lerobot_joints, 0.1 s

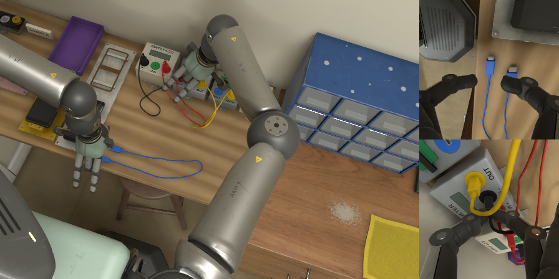R joints 88 18 -98 61 -66 8 -20, 682 -79 82, 13 25 -96, -90 43 0, 1, tips 0 -9 144, 23 92 138, 0 10 145, -23 93 136. L joints 97 23 -114 123 -69 -6 10, 375 85 49, -1 1 -100, 100 4 -1, 27, tips 0 23 129, 23 -102 129, 0 -21 131, -23 -103 129. Torso joints 744. Base. Camera 76 -232 1126, 38 4 -92, 31 -95 9
{"right_j1.pos": 87.8, "right_j2.pos": 18.3, "right_j3.pos": -97.9, "right_j4.pos": 60.8, "right_j5.pos": -66.0, "right_j6.pos": 7.9, "right_j7.pos": -20.1, "right_grip.pos": 1, "right_thumb_x.pos": 0.0, "right_thumb_y.pos": -9.0, "right_thumb_z.pos": 144.4, "right_index_x.pos": 23.0, "right_index_y.pos": 92.3, "right_index_z.pos": 137.7, "right_middle_x.pos": 0.0, "right_middle_y.pos": 9.6, "right_middle_z.pos": 145.1, "right_ring_x.pos": -23.0, "right_ring_y.pos": 93.3, "right_ring_z.pos": 136.0, "left_j1.pos": 96.8, "left_j2.pos": 22.5, "left_j3.pos": -114.1, "left_j4.pos": 123.1, "left_j5.pos": -68.8, "left_j6.pos": -5.8, "left_j7.pos": 10.4, "left_grip.pos": 21, "left_thumb_x.pos": 0.0, "left_thumb_y.pos": 23.0, "left_thumb_z.pos": 129.1, "left_index_x.pos": 23.0, "left_index_y.pos": -102.5, "left_index_z.pos": 128.9, "left_middle_x.pos": 0.0, "left_middle_y.pos": -21.3, "left_middle_z.pos": 130.6, "left_ring_x.pos": -23.0, "left_ring_y.pos": -102.5, "left_ring_z.pos": 129.3, "t1.pos": 744.0, "forward.pos": 0.0, "left.pos": 0.0, "turn_left.pos": 0.0}

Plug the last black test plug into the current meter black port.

{"right_j1.pos": 86.5, "right_j2.pos": 17.7, "right_j3.pos": -98.7, "right_j4.pos": 59.7, "right_j5.pos": -65.5, "right_j6.pos": 7.8, "right_j7.pos": -20.5, "right_grip.pos": 0, "right_thumb_x.pos": 0.0, "right_thumb_y.pos": -3.1, "right_thumb_z.pos": 142.7, "right_index_x.pos": 23.0, "right_index_y.pos": 98.8, "right_index_z.pos": 132.8, "right_middle_x.pos": 0.0, "right_middle_y.pos": 0.3, "right_middle_z.pos": 142.7, "right_ring_x.pos": -23.0, "right_ring_y.pos": 94.7, "right_ring_z.pos": 135.2, "left_j1.pos": 97.0, "left_j2.pos": 22.5, "left_j3.pos": -114.0, "left_j4.pos": 123.0, "left_j5.pos": -68.9, "left_j6.pos": -5.4, "left_j7.pos": 10.4, "left_grip.pos": 21, "left_thumb_x.pos": 0.0, "left_thumb_y.pos": 22.9, "left_thumb_z.pos": 129.2, "left_index_x.pos": 23.0, "left_index_y.pos": -102.5, "left_index_z.pos": 128.8, "left_middle_x.pos": 0.0, "left_middle_y.pos": -21.2, "left_middle_z.pos": 130.7, "left_ring_x.pos": -23.0, "left_ring_y.pos": -101.8, "left_ring_z.pos": 129.4, "t1.pos": 742.7, "forward.pos": 0.0, "left.pos": -0.1, "turn_left.pos": 0.0}
